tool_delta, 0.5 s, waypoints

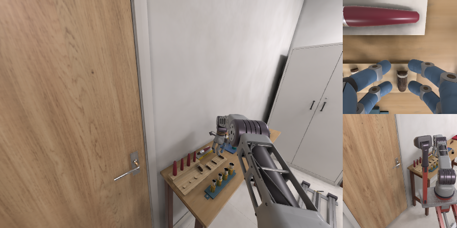R 359 572 727, 1 100 0, 77 0 63, 24, tips 18 -20 147, 18 20 146, -18 20 146, -18 -20 146. Base. Camera 617, 0 34 94, 100 0 0

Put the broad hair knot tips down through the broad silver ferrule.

R504506502500501504501t500500500i500500500m500500500r500500500 B500500500
